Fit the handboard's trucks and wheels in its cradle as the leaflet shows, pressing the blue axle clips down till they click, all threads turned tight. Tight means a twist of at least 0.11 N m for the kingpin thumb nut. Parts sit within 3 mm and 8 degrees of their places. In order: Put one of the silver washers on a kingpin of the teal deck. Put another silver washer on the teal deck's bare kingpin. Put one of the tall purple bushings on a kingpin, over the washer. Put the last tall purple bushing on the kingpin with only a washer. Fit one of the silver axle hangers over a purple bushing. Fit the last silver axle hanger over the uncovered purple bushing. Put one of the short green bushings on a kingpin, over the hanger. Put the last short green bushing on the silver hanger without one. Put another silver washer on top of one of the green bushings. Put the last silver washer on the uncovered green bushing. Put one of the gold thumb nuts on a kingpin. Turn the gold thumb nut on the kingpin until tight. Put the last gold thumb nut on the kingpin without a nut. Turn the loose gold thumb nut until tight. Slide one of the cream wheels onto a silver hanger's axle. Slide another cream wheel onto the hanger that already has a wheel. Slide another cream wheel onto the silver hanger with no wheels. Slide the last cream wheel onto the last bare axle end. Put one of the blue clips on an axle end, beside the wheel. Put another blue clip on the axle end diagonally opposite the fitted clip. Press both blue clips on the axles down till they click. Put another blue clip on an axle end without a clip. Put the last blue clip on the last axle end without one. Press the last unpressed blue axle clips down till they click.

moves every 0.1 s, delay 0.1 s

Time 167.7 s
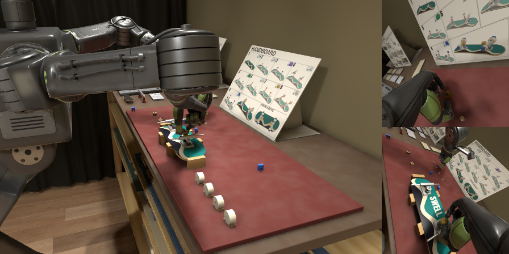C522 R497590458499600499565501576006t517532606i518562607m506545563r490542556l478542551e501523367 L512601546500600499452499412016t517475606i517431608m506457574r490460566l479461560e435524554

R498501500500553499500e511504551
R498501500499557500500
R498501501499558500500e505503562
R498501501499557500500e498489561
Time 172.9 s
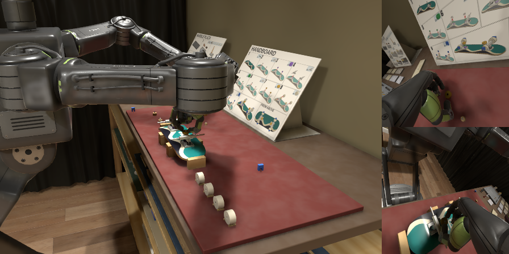C522 R497590459499600499428500570005t517532606i518563607m506544567r490541560l478540554e503533372 L512601546500600499452499412016t517475606i517431608m506457574r490460566l479461560e435524554

R499500498500549500500t502509497m500501498e490478467
R499500498501539500500
R499501498500535500500t503510496i502491496m500500498r500501499l500501499e493474488
R499501498500533500500t502511495i502490495r500501498
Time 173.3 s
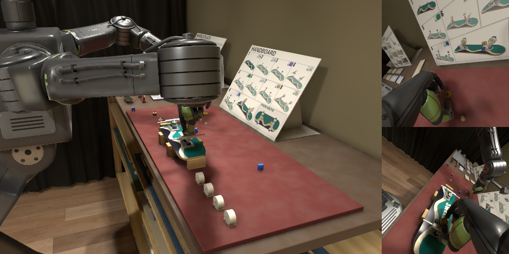C522 R497590459499600499490501600006t517533606i518562608m507545565r490543558l478541553e500523363 L512601546500600499452499412016t517475606i517431608m506457574r490460566l479461560e435524554

R498501498500532500500e496483499
R498501498499531500500t502512494i501489494m500500499l500500499e500501499
R498501498499530500500
R498501499500534499500
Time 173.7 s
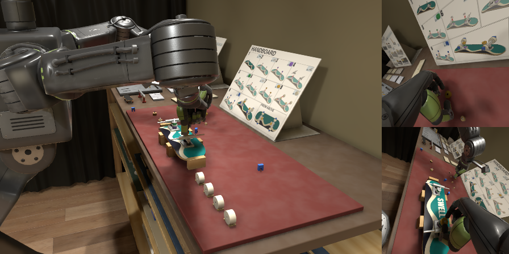C522 R497590458498600499535501594006t517533606i518562607m507545564r490543557l478541552e499520362 L512601546500600499452499412016t517475606i517431608m506457574r490460566l479461560e435524554

R498501499500539499500
R498501499500543499500
R498501500499549500500e511502542
R499501500499555500500
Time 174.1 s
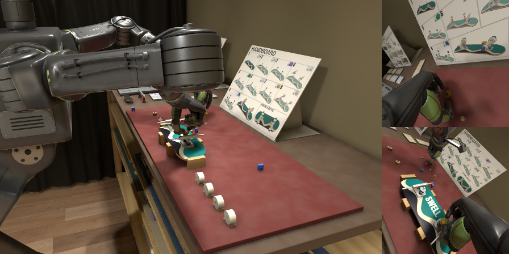C522 R497590458498600500586501551006t516532606i518562607m507545564r490543557l478541552e502522372 L512601546500600499452499412016t517475606i517431608m506457574r490460566l479461560e435524554

R499501500499558499500e508501561
R498501500499557499500
R498501500499547500500e498495550
R499501499499535500500e495487537
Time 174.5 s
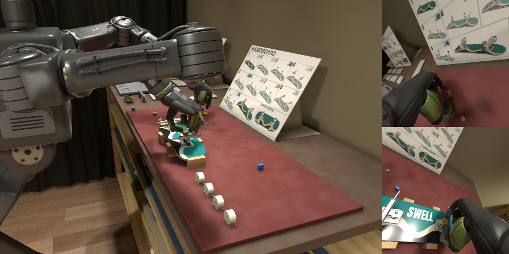C522 R496590458499600501599501486006t514532606i518562607m507545564r490543557l478541552e504522395 L512601547500600499452499412016t517475606i517431608m506457574r490460566l479461560e435524554

R499500499498520500500t507512494i502489495m500500499r499500499l500501499
hold
hold
R499500499500499500500t506510496i502491497
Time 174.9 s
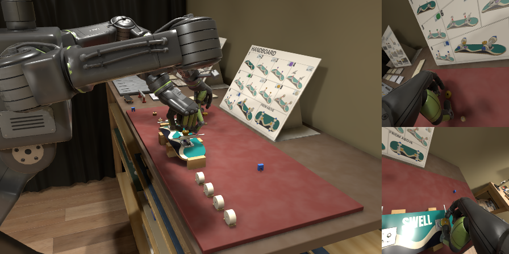C522 R496590458499600500595501469006t514532606i518562607m507545563r490543556l478542551e503520400 L512601546500600499452499412016t517475606i517431608m506457574r490460566l479461560e435524554

R499500499500497500500t502504499i500497499
R499500499500491500500t499499500i499501500
R499500499499483500500t499497501i499503500
R500500499499472500500e501493477
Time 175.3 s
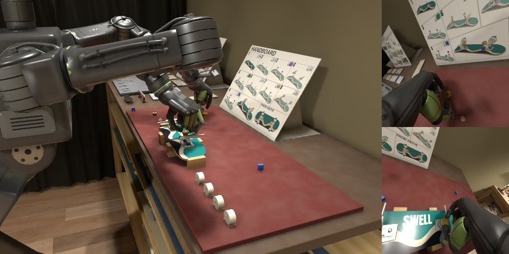C522 R496590459499600500599501487008t514531607i518564607m507545563r489543556l478542551e503519397 L512601547500600499452499412016t517475606i517431608m506457574r490460566l479461560e435524554

R500499498500462500500t500497500m500500501r500500501l500499501
R500498498501457500500t502498499m500499505r501498503l500500502e499496456
R500498498501458500500t502499499l500500503
R500499499501466500500t502500500m500500506r500499506l501499503e496499464
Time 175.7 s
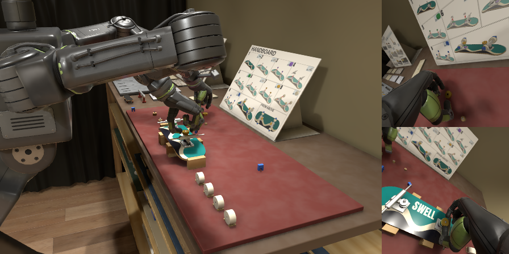C522 R497590458499600500592501539011t515528606i518565607m507544567r490541558l477542553e503517381 L512601546500600499452499412016t517475606i517431608m506457574r490460566l479461560e435524554

R500499499500475500500t502504500i500495500m500500508r500499508l502497507
R500498500500486500500
Rt502504500
R499499499t501501500i500501500l500500501
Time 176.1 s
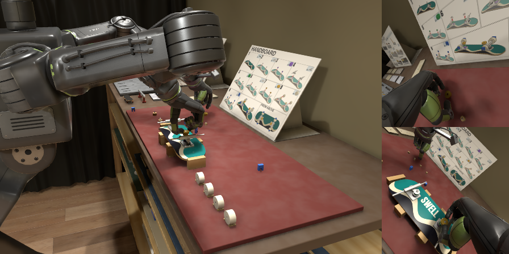C522 R497590458499600499580501560006t517531606i518562608m507543574r490540566l479539559e502517374 L512601546500600499452499412016t517475606i517431608m506457574r490460566l479461560e435524554

Rt501502498i501496498m500500499r500500499l500500499
Rt501506497i502492496m500500497r500500497l500500497
R499500499500502500500t501510495i502488494
R499500499500509500500m500500497r500500497l501500497
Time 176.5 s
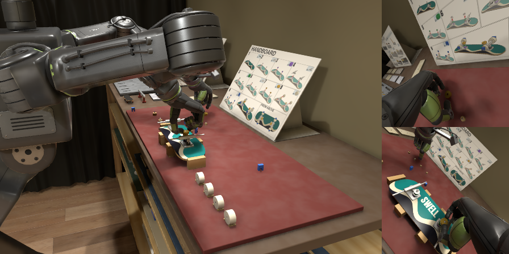C522 R497590458499600500581501559006t518531606i518562608m507544572r490540564l479539557e502517374 L512601546500600499452499412016t517475606i517431608m506457574r490460566l479461560e435524554

R499500500500518499500t501511495i502488494m500500497r500500497
R499500499500530499500m500500497r500500497l501501498e504500532
R499500499500539500500m500500497r500500497l500501498
R499501499500544500500m500500497r500500497l500500498
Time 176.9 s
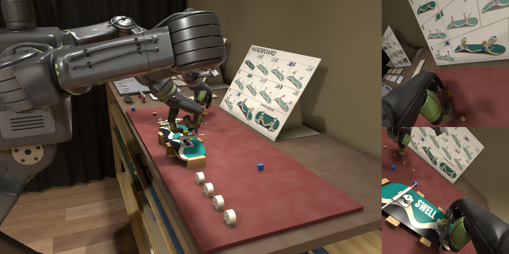C522 R497590458499600500599501516006t514532606i519562608m507544568r490540560l479540554e503517386 L512601546500600499452499412016t517475606i517431608m506457574r490460566l479461560e435524554

R498501500500543500500t504511494m500500497l500500498e500506543
R498501500499535500500m500500497r500501498l500501498
R499501499499525500500e497499524
R499501499500515500500t507511494m500501498r499501499l500501499
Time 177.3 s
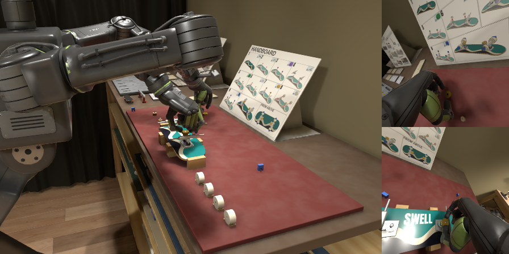C522 R496590458499600500596500471006t512532606i519562608m507544564r491541558l479541552e502518399 L512601546500600499452499412016t517475606i517431608m506457574r490460566l479461560e435524554

hold
Rm500501498r499501499l500501499
hold
Rt506509496i501490496 L500500499
Rt502503499i500497499m500500501 L501505502
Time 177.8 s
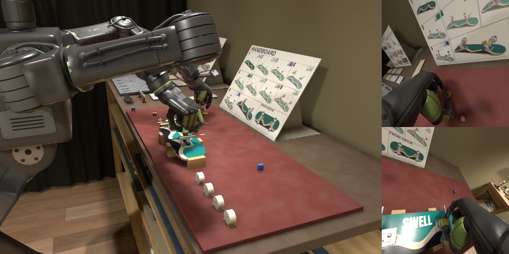C522 R496590458500600500595500469006t512532606i519562608m507545562r490541557l478542551e502518400 L512601546500600499452499412016t517475606i517431608m506457574r490460566l479461560e435524554

Rt500499500i500501500r500499501l500499501 L501510505
Rt500496501i500503500 L501512504
Rt500495500i500504500 L500511502t501495500i501506500
Rt500497500i500504500 L499507499
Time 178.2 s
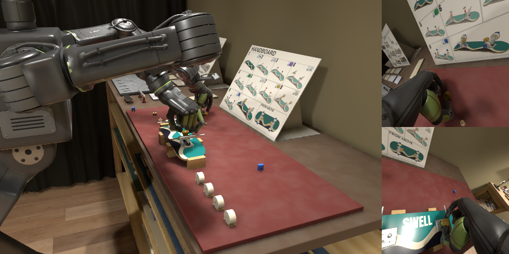C522 R496590458499600500595501468010t512529607i519564608m507545563r490540557l478541552e502518401 L513606548500600499452499412016t517475606i517431608m506457574r490460566l479461560e435527554

Rt502499500i499502500m500499505r500500503l500500502 L499502499501500500500i501506500
Rt504500500m500500506r500499504l500500503 Li500506500
Ri499500500m500500506l501499503 Lt500499500i501506500
Rt503500500m500500505r500500505l501498504 Lt499503500i500501499
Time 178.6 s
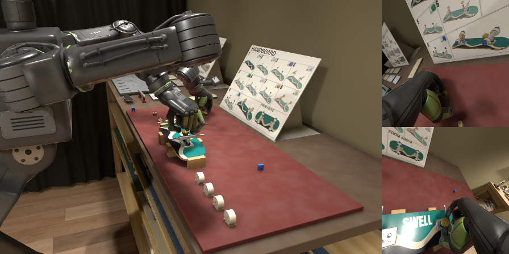C522 R496590458499600500595501468013t515527607i518566608m507544568r490540561l478541554e502518401 L513607548500600500452500412008t518471607i518438609m506457574r490460566l479461560e436527554

Rm500499505 Lt500499499i501502498m500500499r500500499l500500499
Rr500501503l501499503 Lt500496498i500504497m500500497r500500497l500500497
Rr500500502 Lt501494498i501505498l501500497
Rr500500501l500500502 L500499499m500500497r500500497
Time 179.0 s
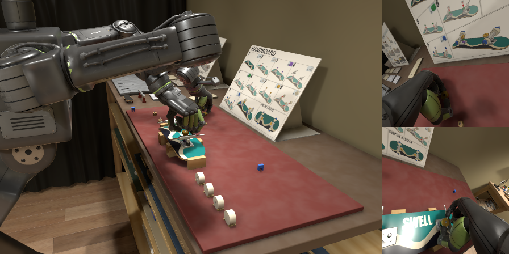C522 R496590458499600500595501468012t517527607i518566608m507543574r490540565l479539559e502518401 L513607548500600500452500412006t518470606i518439607m506457572r490460564l479461557e436528554

Lt500495498i501507498m500500497r500500497l501499498
Lt500495498m500500497l501500498
Lm500500497r500500497l500500498
Lm500500497r500500497l500500498
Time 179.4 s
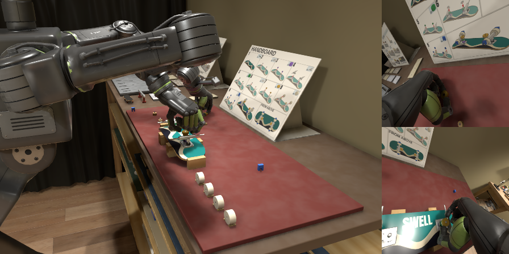C522 R496590458499600500595501468012t517527607i518566608m507543574r490540566l478539560e502518401 L513607548500600500452500412005t518469606i518439608m506457569r490460561l479460555e436528554

hold
Lm500500497r500499497l500499498
hold
hold
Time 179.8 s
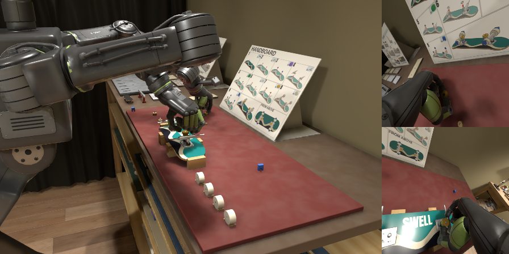C522 R496590458499600500595501468012t517527607i518566608m507543574r490540566l478539560e502518401 L513607548500600500452500412005t518469606i518439608m506457564r490459557l479459552e436528554

Lm500499498r500499499l500499499
R499498499t500494500i499506500 L499498499
R499491499 L499494499
R500484498 L499488499m500499500r499499499
R502482494500497500500 L499475499
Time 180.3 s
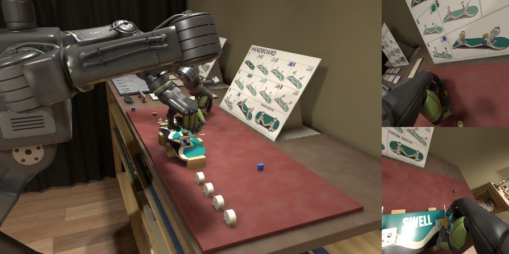C522 R496588458499600500595501468020t517522607i517572608m507543574r490540566l478539560e502517400 L513606548500600500452499412006t518468606i518439609m506456563r490458556l478458551e435527554

R506485488500494500500 L498466496e496481500
R514489477500488500500 L495468487500496500500
R522492468500482500500e498493444 L491475476500492500500
R527493461500479500500e493496431 L487483464500489501500
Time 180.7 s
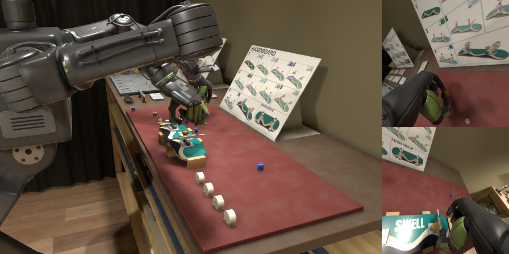C522 R501583452499600500598501481021t517521607i517572608m507543574r490540566l478539560e502513384 L511594545500600499456499410006t518468606i518439609m506455563r490458556l478458551e435519553

R528492460500478500500e487502427 L483489457500487501500
R527492460500478500500e480506426 L481492454500485500500i502508496r500499500
R527492460501477500500e472509429 L480492453500484500500
R527491460501477500500 L479492453500484501500
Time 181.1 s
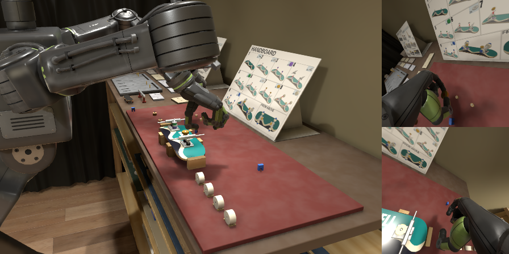C522 R513580435499600500599501514021t517521607i517572608m507543574r490540566l478539560e494515353 L505590527500600499474499403006t518468606i518439609m506455563r490457556l478458551e442517546

R528491460500477499500 L479492453500484501500
R528492460500477499500 L480493453500484501500e522493470
R528492461500478500500 L480493453500484501500e521485464
R524493466500480500500 L480492454500484500500e519481460
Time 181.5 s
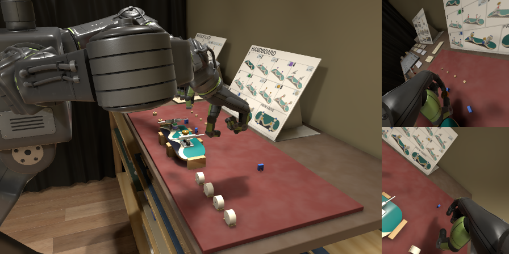C522 R526577418499600500589501546021t517521607i517572608m507543574r490540566l478539560e480522332 L497586507499600500497500400006t518468606i519439609m506455563r490457556l478458551e451513534

R519495473500483499500 L480493455499484500500e516486463
R512500483500489499500 L482494461499486501500e513490467
R506505491499494499500 L485496469499488501500e509489470
L490501481500492500500e506493479
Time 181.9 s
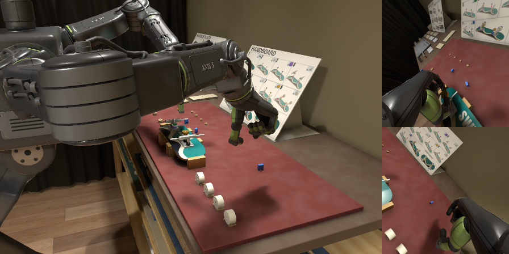C522 R534577407499600500577501564021t517521607i517572608m507543574r490540566l478539560e475525327 L489584487499600500521500402006t518468606i519439609m506455563r490457556l478458551e456507519

R499501500 L495505490499496500500e504499488
R498499501500500500500 L497504496e503503495
hold
hold
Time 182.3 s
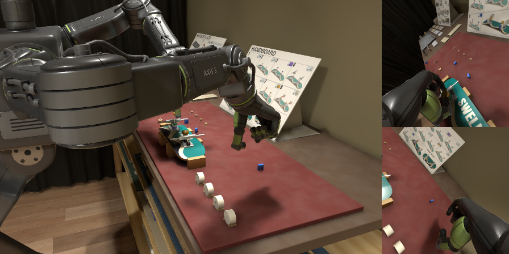C522 R534577407499600500577501564021t517521607i517572608m507543574r490540566l478539560e475525327 L488585484499600499524499403006t518468606i519439609m506455563r490457556l478458551e458507517

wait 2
L499499501
R498498502 L499500503
R498498503
hold
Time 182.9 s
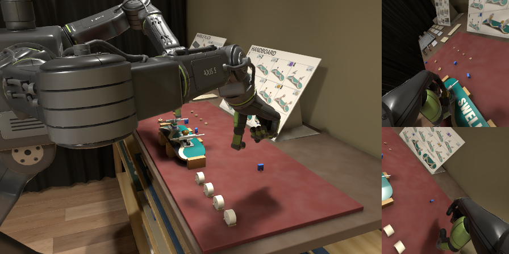C522 R534577407499600500577501564021t517521607i517572608m507543574r490540566l478539560e475525327 L488585484499600499524499403006t518468606i519439609m506455563r490457556l478458551e457507517

hold
hold
hold
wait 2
L496502502
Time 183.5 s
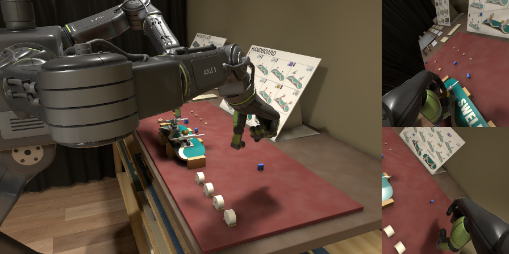C522 R534577407499600500577501564021t517521607i517572608m507543574r490540566l478539560e475525327 L488586484499600499524499403006t518468606i519439609m506455563r490457556l478458551e457507517

L493505503
L493506504
L495505503
L498503501
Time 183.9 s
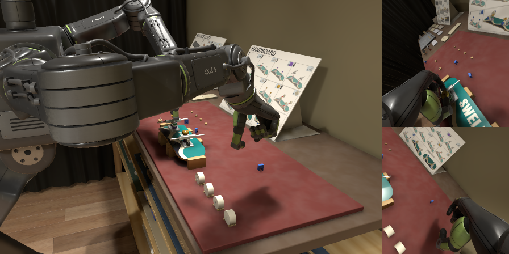C522 R534577407499600500577501564021t517521607i517572608m507543574r490540566l478539560e475525327 L486588485499600499524499403006t518468606i519439609m506455563r490457556l478458551e457508518

L499501500
hold
L499500500
hold
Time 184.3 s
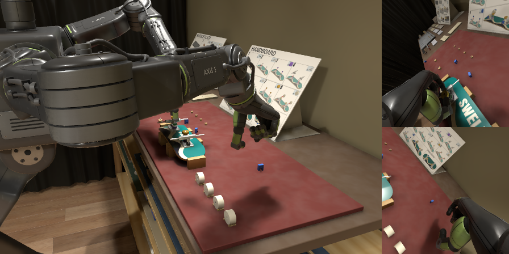C522 R534577407499600500577501564021t517521607i517572608m507543574r490540566l478539560e475525327 L486589485499600499524499403006t518468606i519439609m506455563r490457556l478458551e458509518

L499499501
L499499501
L499501501
L499502500
hold
